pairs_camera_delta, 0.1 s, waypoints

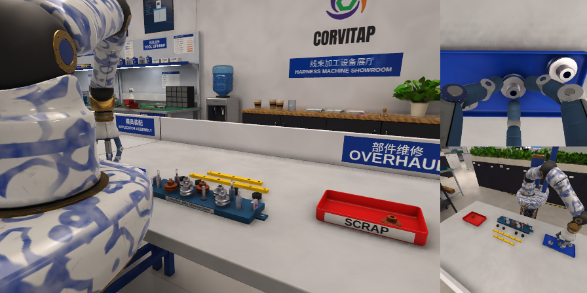R -389 59 911, 0 97 22, -48 -20 86, 31, tips 0 -24 146, 21 12 146, -20 12 146. Base. Camera 1111, 0 -98 -22

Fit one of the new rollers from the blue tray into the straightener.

position x=+0 y=+0 z=+0 rotation rx=+0.0 ry=-0.7 rz=-0.1 grip=-5 thumb thumb_x=+0 thumb_y=+4 thumb_z=+0 index index_x=-4 index_y=-2 index_z=+0 middle middle_x=+4 middle_y=-3 middle_z=+0 | base forward=+0 left=+1 turn_left=+0.0
